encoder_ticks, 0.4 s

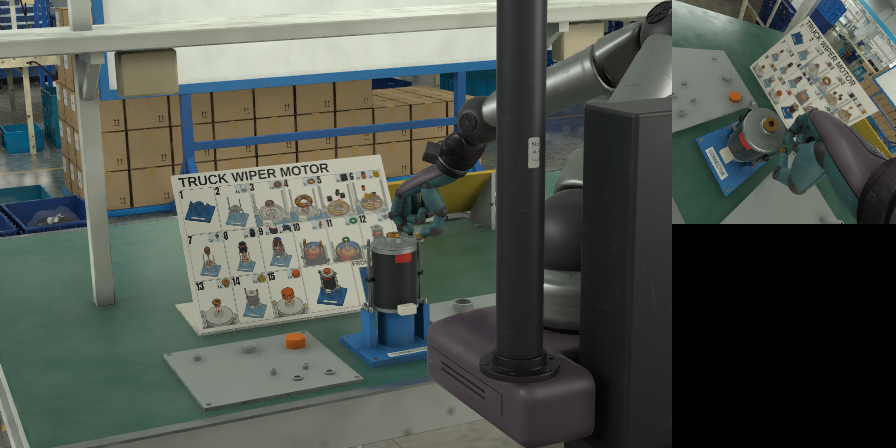R joints 63 50 71 105 -50 29 -4, 563 -29 181, 1 0 -100, 88 48 1, 6, tips 17 32 106, 18 62 108, 6 44 74, -10 41 65, -21 40 59. Torso joints 695. Base. Camera -1074 771 662, 90 -36 -24, -38 -93 -3
2767,2621,2861,3239,1476,2378,2002,6,17,32,106,18,62,108,6,44,74,-10,41,65,-21,40,59,695,0,0,2048

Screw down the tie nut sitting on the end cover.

2778,2830,3001,3117,1519,2625,1613,6,17,32,107,18,62,107,6,44,74,-10,40,66,-21,39,59,695,0,0,2048
